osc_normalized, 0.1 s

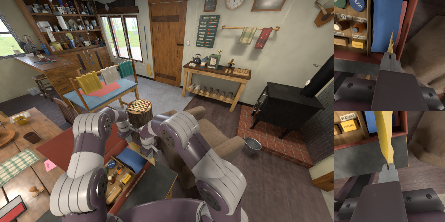R 394 44 247, 0 1 -100, 77 -64 -1, 3. L 521 185 251, -1 0 -100, 77 -64 -1, 3. Base. Camera 29 -13 894, 77 -10 -64, -13 -99 0

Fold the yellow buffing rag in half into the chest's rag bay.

[0.000, 0.006, 0.000, 0.000, 0.000, 0.000, 0.95, 0.000, 0.006, -0.001, 0.000, 0.000, 0.000, 0.90, 0.000, 0.000, 0.000]
